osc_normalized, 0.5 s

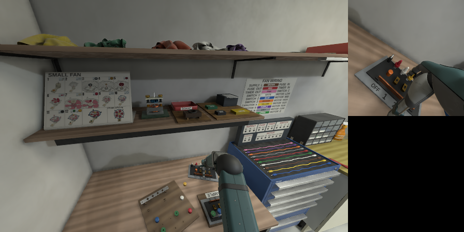R 742 -105 73, 1 1 -100, 98 -19 0, 70, tips 15 -12 123, 16 104 124, 6 44 75. Base. Camera 33 169 872, 92 -4 -39, -4 -100 0

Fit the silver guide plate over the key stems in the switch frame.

[-0.194, 0.494, 0.004, -0.003, 0.006, 0.193, 0.26, 0.001, 0.125, -0.081, 0.000, -0.129, -0.104, 0.000, 0.000, 0.000, 0.000, 0.000, 0.000]
